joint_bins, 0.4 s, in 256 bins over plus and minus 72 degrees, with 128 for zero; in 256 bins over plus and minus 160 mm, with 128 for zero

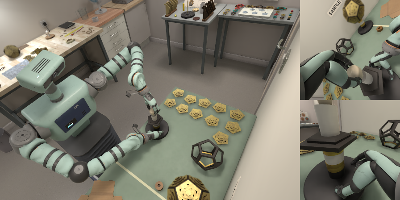R joints 80 8 -81 71 -131 25 -108, 450 257 28, -34 63 -70, 87 50 2, 46, tips 14 -1 103, 10 79 103, 5 37 62. L joints 67 101 -49 135 95 -72 74, 436 284 199, 0 1 -100, -99 14 0, 30, tips 16 -17 105, 18 -60 105, 3 -59 105. Torso joints 218. Base. Camera 869 -132 927, -50 47 -73, 79 59 -16

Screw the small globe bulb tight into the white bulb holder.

128 128 128 128 128 128 128 149 128 128 128 129 129 128 128 128 128 129 128 128 128 129 127 128 114 134 143 131 128 116 130 127 121 130 128 128 128 128
